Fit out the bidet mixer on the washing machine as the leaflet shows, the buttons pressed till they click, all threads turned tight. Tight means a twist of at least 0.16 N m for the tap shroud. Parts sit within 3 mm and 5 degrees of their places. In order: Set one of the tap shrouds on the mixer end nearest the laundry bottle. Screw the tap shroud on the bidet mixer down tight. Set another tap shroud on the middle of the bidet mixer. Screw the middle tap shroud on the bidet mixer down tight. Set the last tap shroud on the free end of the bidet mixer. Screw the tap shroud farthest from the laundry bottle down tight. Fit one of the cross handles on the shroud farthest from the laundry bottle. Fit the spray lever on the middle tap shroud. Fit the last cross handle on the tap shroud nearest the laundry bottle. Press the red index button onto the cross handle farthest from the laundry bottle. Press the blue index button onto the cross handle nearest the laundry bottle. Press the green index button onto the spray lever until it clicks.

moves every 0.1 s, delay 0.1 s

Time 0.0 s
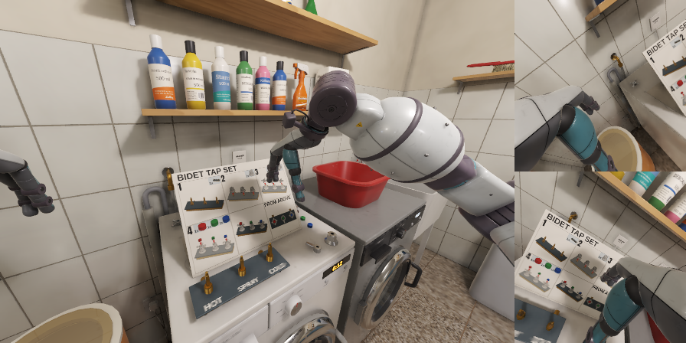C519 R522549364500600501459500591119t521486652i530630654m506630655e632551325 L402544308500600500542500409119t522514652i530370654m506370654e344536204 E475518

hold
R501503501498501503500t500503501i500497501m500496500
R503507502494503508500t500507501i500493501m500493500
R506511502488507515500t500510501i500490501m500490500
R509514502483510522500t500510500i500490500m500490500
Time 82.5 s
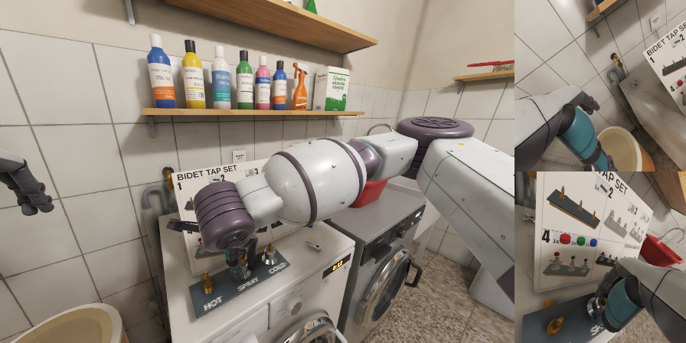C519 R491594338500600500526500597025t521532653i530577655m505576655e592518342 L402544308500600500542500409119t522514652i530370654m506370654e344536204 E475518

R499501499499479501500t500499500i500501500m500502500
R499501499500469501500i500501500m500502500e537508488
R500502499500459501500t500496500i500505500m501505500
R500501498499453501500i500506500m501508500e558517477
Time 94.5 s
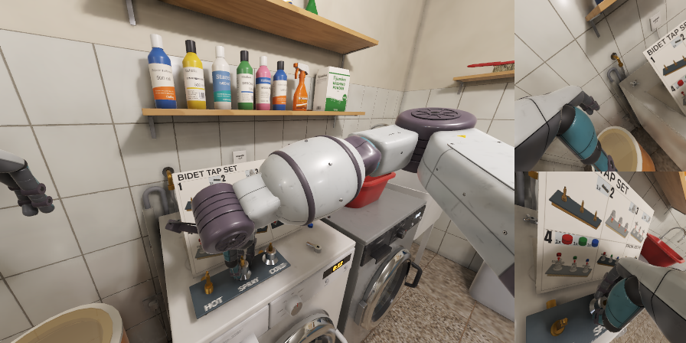C519 R490595338499600500527500596022t519535653i531573653m506580655e591514341 L402544308500600500542500409119t522514652i530370654m506370654e344536204 E475518

Rt501506499i500497499m500497499 L500507502499496493500t500495501i500505501m500505500
R504499499t499500500i499500500m500501500 L499514504498492485500t500492501i500508501m500508500
R503492499t499499500i499500500 L498522506497487476500t500490501i500509501m500510500
R503483500i499500500m500502500 L497528507496481468500t500490500i500510500m500511500
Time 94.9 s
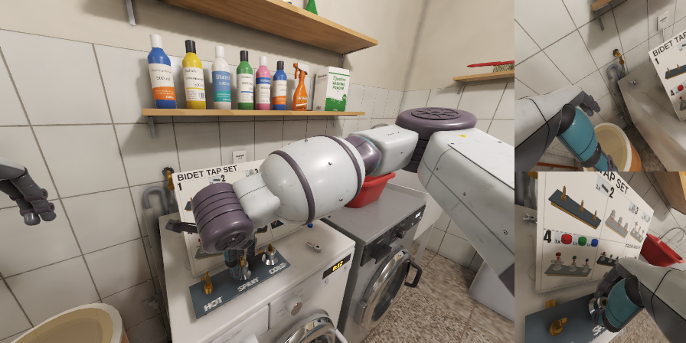C519 R491594338500600500528500596025t520533653i531576654m506580655e591514341 L402548309515599498549491413109t522507653i530378655m506377654e344538203 E475518

R501474500t499500499m500502500 L495530508494476462500t500490500i500510500m500511500e497521479
R501470500t500499499i500500499m500504500 L494530507493473459500t500490500i500510500m500511500e497520472
R504474501500497500500t501494500i500509500m500506500 L492526506493471459500t500489500i500510500m500510500
R509481502500494500500t502491501i500514501m500509500 L491522505492471460500t500489500i500510500m500510500
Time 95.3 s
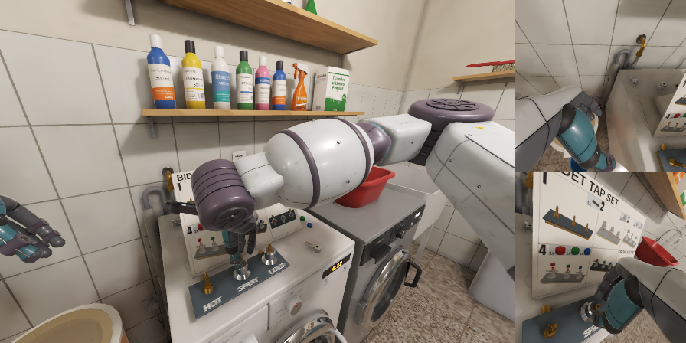C519 R491584338500600500527500596028t519532652i531577654m506584655e593510339 L403560313565575505560452436082t522494653i530391655m506391654e342547195 E475518

R516485504500492500500t502494501i500512501 L490517505491471459500t500489500i500510500m500511500
R522486506499489500500e540502484 L489514504490470459500t500490500i500510500m500511500
R532485508499483500500i499503500e558510475 L487511503490470460500t500498500i500502500m500501500
R541484510500478501500e574523465 L486508502490472461500t500502500i500501500m500501500
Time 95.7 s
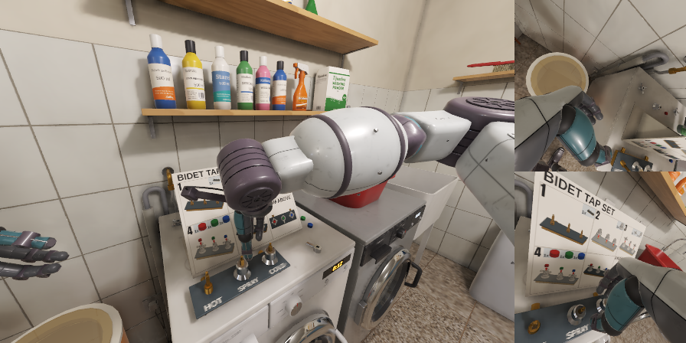C519 R499577340500600500513500599046t521524653i531590655m506591655e606510334 L399565316590529533539413470056t522481653i530404655m506404654e342555182 E475518

R546485511500476501500e579532458 L487505501490475463500t499500500i500503500m500503500
R546486512500476501500e572536454 L488503500491477465500t500496500
R545487513500476501500 L488503500491478466500t500495500
R546487513500474501500e558549450 L487502499491478464500t500492499i500506499m500502499
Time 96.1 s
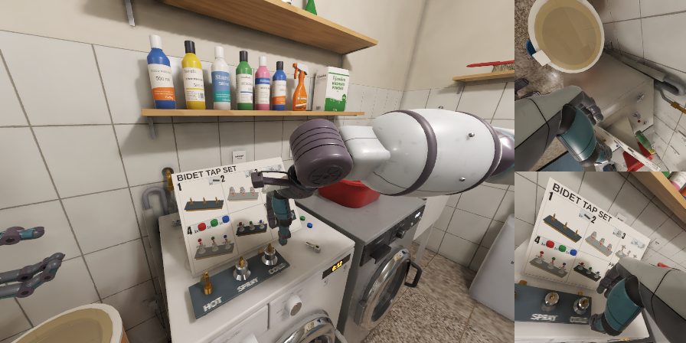C519 R518571345500600500478500597047t521524653i530591655m506592655e636521317 L393565318576490564494401490053t521480653i530406655m506407654e343557169 E475518

R550485513499473501500e551550449 L489500498491477461500t499500500i500500499m499500500
R554484514499472500500e543541449 L492497498490477459500t499500500i500499500m500499500
R554484515500472500500 L495495498490477458500t500501500
R549485514500473501500 L499494499490477457500
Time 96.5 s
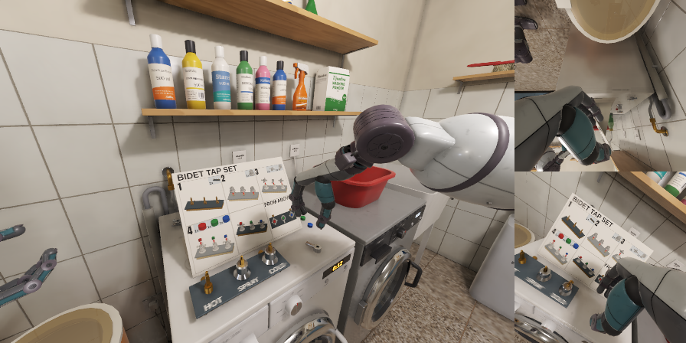C519 R540564351500600500441500581047t521524653i530591655m506592655e658540296 L387563319536467587442419493050t521477653i530407654m506407654e345556157 E475518

R540488511500478501500 L502495500490479461500
R523493507499488500500 L503498501493486475500
R508498503499495499500 L502500501496493488500
R501500502 L501500501497496493500
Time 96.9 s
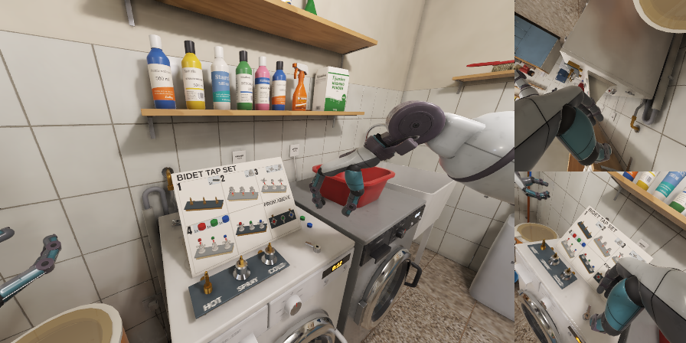C519 R554560355499600500422499563047t521524653i530591655m506592655e665547284 L386561320497471596414452482050t521477653i530407655m506406654e347554152 E475518

R501500501500499499500 L501499501498497494500
R503499500500499500500 L502499501498497494500
R503499500500499500500 L502500501497497494500
R503499501500499500500 L502499501497497494500
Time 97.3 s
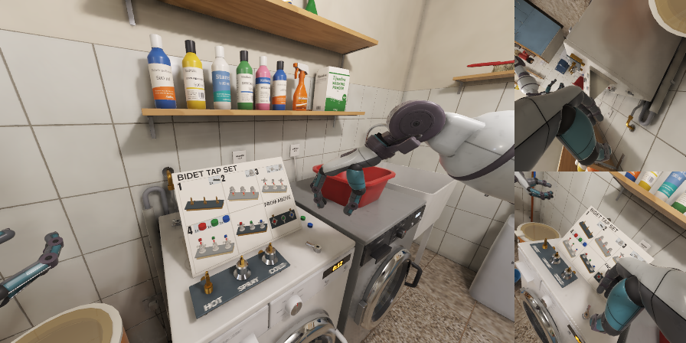C519 R555559355499600500421500561047t521524653i530591655m506592655e665547284 L386561320489475596411460479050t521477653i530407655m506406654e347554152 E475518

R502499501500498500500 L501499502497496494500
R502500501 L501500502497496494500
R502500501500499500500 L501500501497496494500
R503499501500498500500 L501500501497497494500
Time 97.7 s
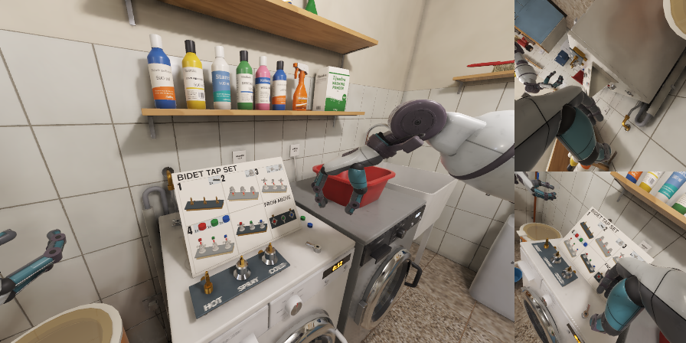C519 R556559355499600500420500560047t521524653i530591655m506592655e666547283 L386562321482481597409467476050t521477653i530407655m506406654e347553152 E475518

R503499500 L501499501497497494500
R502499500500499500500 L501500502497496494500
R501500500 L501500502498497496500
R501500501 L501501501498498497500
